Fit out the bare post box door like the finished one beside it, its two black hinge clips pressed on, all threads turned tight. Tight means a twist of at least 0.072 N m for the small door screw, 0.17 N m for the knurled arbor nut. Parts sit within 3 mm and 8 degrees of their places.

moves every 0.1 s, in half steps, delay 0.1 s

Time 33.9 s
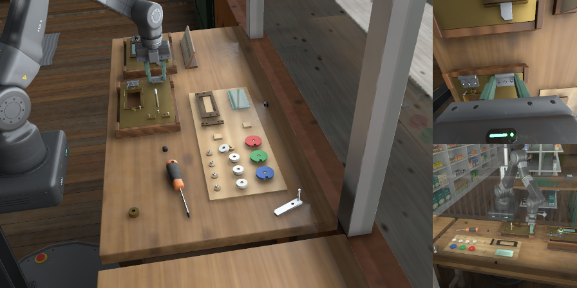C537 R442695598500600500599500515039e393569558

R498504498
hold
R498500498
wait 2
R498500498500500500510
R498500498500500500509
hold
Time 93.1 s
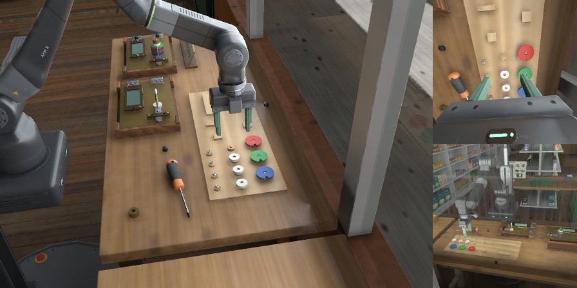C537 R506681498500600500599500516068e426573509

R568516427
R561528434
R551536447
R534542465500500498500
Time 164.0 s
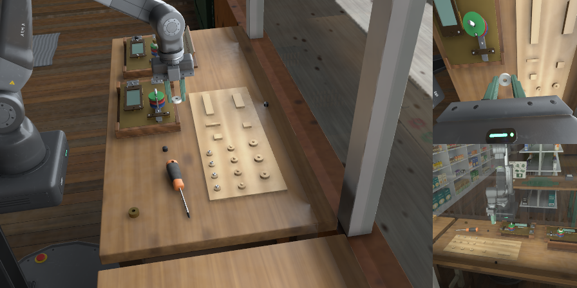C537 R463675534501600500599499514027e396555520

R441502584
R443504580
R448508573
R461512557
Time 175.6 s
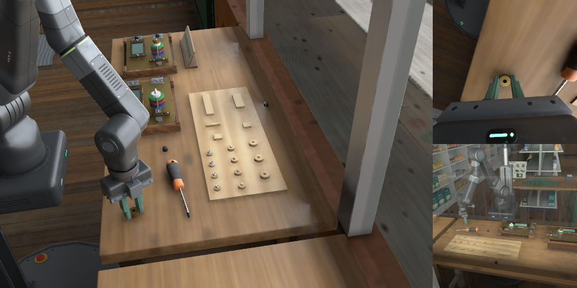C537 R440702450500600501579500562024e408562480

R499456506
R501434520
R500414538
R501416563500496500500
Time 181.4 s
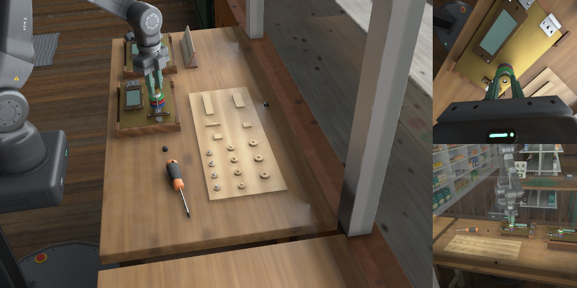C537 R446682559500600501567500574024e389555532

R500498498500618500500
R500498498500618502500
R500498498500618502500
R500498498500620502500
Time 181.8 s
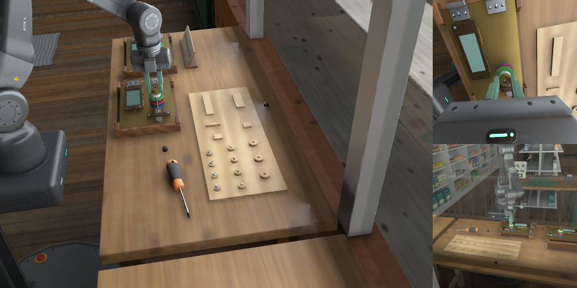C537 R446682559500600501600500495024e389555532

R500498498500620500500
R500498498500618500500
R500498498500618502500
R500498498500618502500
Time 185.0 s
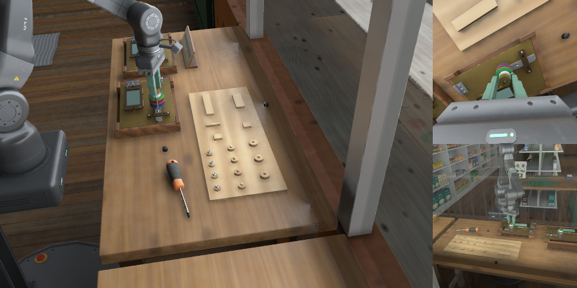C537 R446683559500600500488500401031e390556533

R500498498500384498500
R498500498500384498500
R498500498500382500500
R498498498500382500500
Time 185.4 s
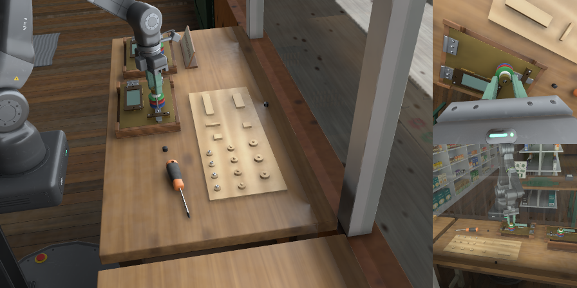C537 R446683559500600501568500427031e389555533

R500498500500382498500
R498498500500384498500
R498500498500384500500
R498500498500382500500
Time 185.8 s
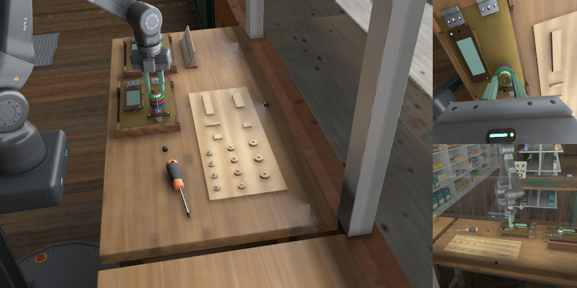C537 R446682560500600500600500506031e389555533

R500498498500382500500
R498498498500382498500
R498498498500384498500
R498498500500384500500
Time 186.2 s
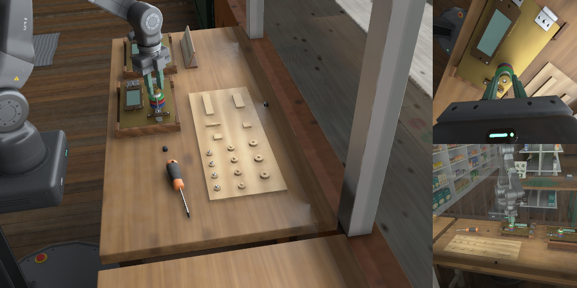C537 R446683559500600500559500581031e390556533

R500500500500382500500
R498500498502388500500
R498498498502420500500
R498498498500456500482
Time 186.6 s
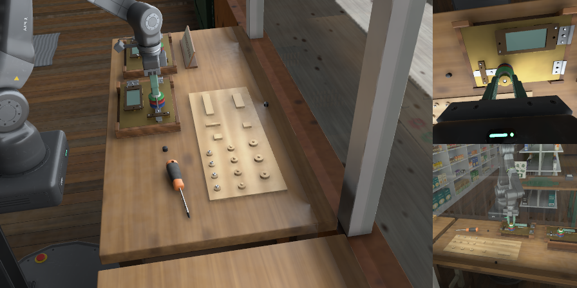C537 R446683559500600500478500597031e390556533

R498498498500480500500
hold
hold
R500500498
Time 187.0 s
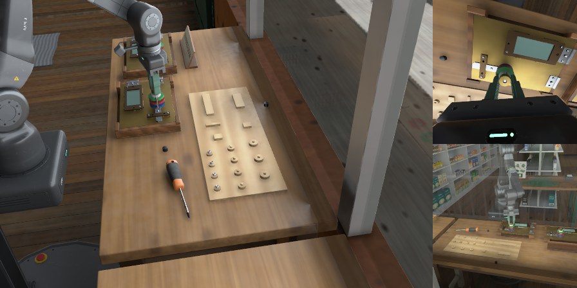C537 R446682559499600500457499591024e390556533

hold
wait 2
R500500498500550500500
R500500498500598500500
R500500498500616500500
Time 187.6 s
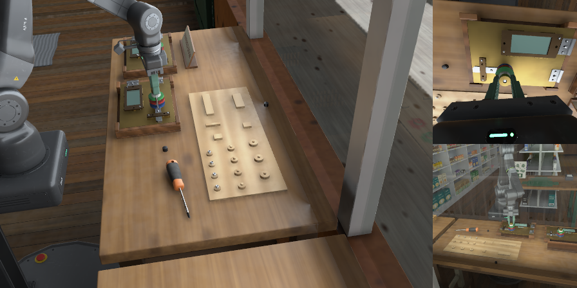C537 R446682559499600500481499598024e390556533

R500500498500618500500
R500500498500618500500
R500500498500616500500
R500500498500616500500
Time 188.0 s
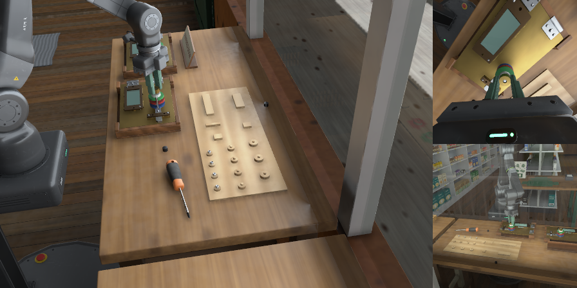C537 R446683559500600501563499578024e389555533

R500500498500618502500
R500500498500618502500
R500500498500618502500
R500500498500618500500
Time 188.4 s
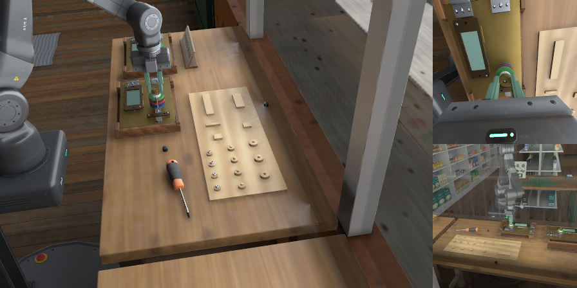C537 R446683559500600501600500501024e390556533

R500500498500618500500
R498500498500618502500
R498500498500618502500
R498500498500616502500
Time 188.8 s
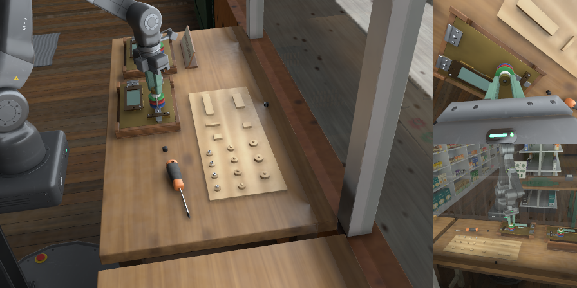C537 R446683559500600500565500424024e389555533

R498500498500616500500
R500500498500618500500
R500500498500618500500
R500500498500618500500
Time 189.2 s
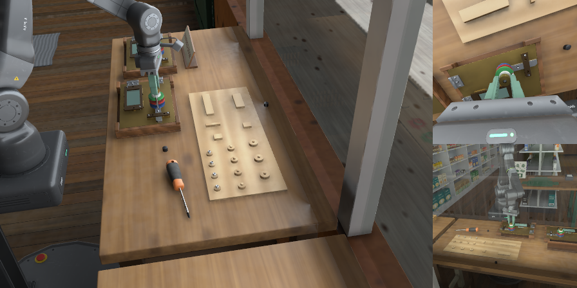C537 R446683559500600500483500401024e390556533

R500500498500618500500
R500500498500618500500
R500500498500616500500
R500500498500616500500
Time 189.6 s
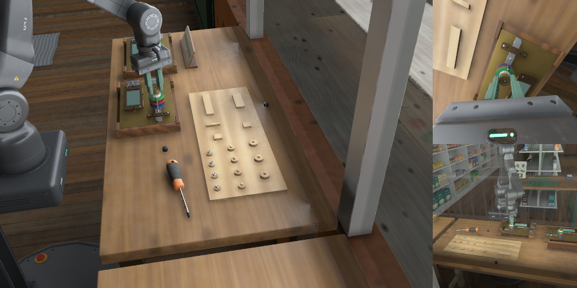C537 R446683559500600500413500450024e390556533

R500500498500618500500
R500500498500618500500
R500500498502612500500
R500500498502580500500
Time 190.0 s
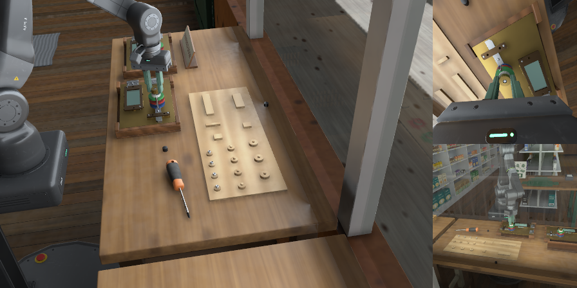C537 R446683559500600500406500534024e390556533

R500500498500546500510
R500500498500520500507
hold
hold
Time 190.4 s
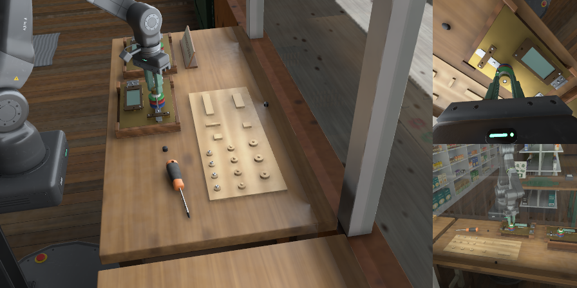C537 R446683559500600500421500561024e390556533

hold
hold
R498498500500492500500
R498498500500452500500
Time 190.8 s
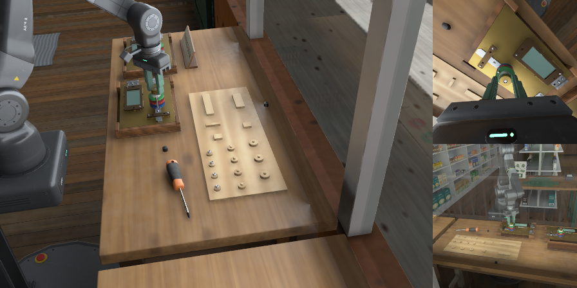C537 R446683559500600500420500560031e390556533

R498498498500408500500
R498498498500386500500
R498498498500382500500
R498500500500382500500
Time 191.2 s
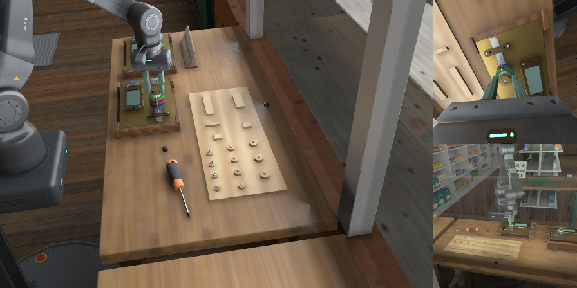C537 R446683559500600500400500498031e390556533

R498500500500384500500
R498498498502384500500
R498498498502382500500
R500498498500382498500
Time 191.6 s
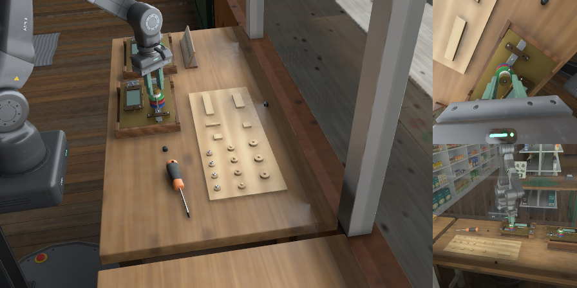C537 R446683559500600501438500422031e390556533

R500500498500382498500
R498500498500384500500
R498500498500384500500
R498498500500382500500
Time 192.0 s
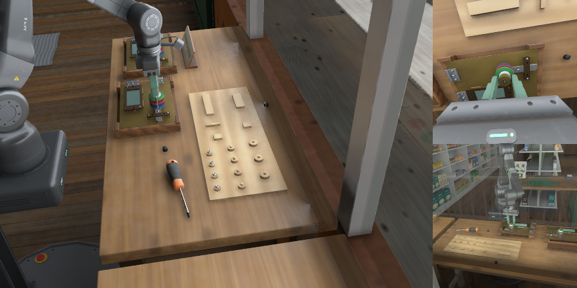C537 R446683559500600500520500402031e390556533

R498498500500382500500
R498498498500382498500
R498498498500384498500
R498498498500384500500
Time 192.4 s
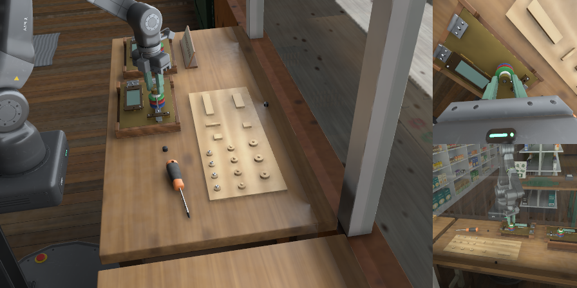C537 R446683559500600500588500453031e390556533

R500500500500382500500
R500500500500382500500
R498498498500382500500
R498498498500384498500
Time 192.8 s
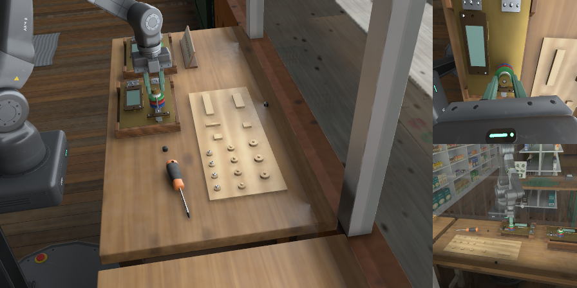C537 R446683560500600500593500538031e390556533

R498500498502384498500
R498500498500382500500
R498498498500382500500
R498498500500382500500
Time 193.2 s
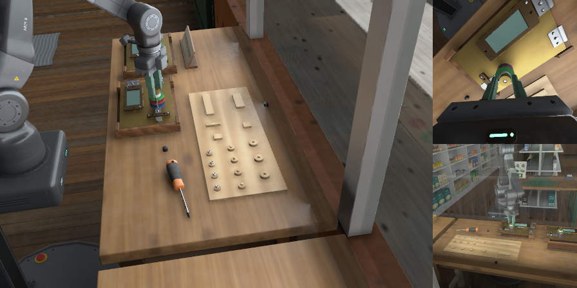C537 R446683559500600500530500595031e390556533

R500498500500390498500
R500500498500420498500
R498498498502454500482
hold
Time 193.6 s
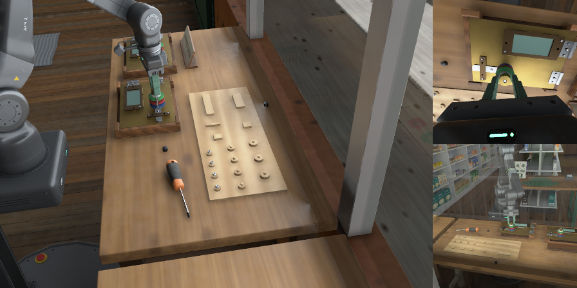C537 R446683559500600500463500593031e390556533

R498498498500496500500
hold
hold
hold
